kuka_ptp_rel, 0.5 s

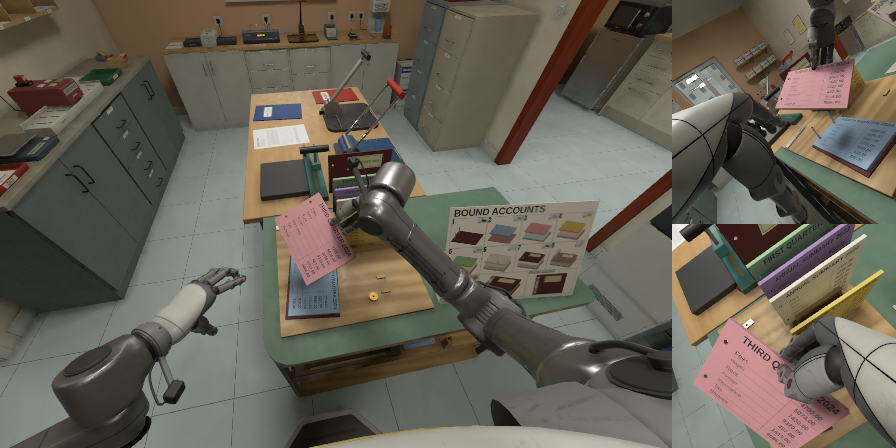R joints 26 23 -28 125 34 -101 118, 574 -77 1098, 4 78 -63, 59 -53 -61, 0, tips 21 63 124, 26 79 138, 6 76 136, -11 76 131. L joints -1 66 -52 142 -24 -39 68, 415 182 1063, 39 -23 -89, -76 46 -45, 104, tips 9 10 133, 25 -112 135, 6 -113 135, -11 -113 131. Torso joints 906. Base. Head -10 48. Camera 132 -13 1603, 66 -12 -74, -17 -98 0

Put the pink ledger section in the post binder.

R: PTP_REL {A1 -16.07, A2 -7.15, A3 5.38, A4 -3.60, A5 2.02, A6 11.74, A7 7.09}
L: PTP_REL {A1 0.11, A2 -0.11, A3 -0.06, A4 -0.20, A5 0.06, A6 0.06, A7 -0.03}
